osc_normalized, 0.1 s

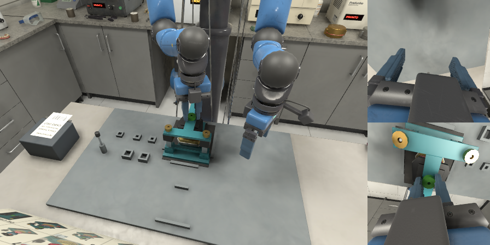R 467 6 1012, 1 0 -100, 38 -92 0, 27. L 530 197 999, 0 0 -100, -88 47 0, 94. Base. Camera 958 93 1445, -71 -16 -68, -21 98 -1

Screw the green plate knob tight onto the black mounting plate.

[0.004, 0.000, 0.003, 0.003, -0.003, -0.325, 0.61, 0.000, 0.000, 0.000, 0.000, 0.000, 0.000, -1.00, 0.000, 0.000, 0.000]
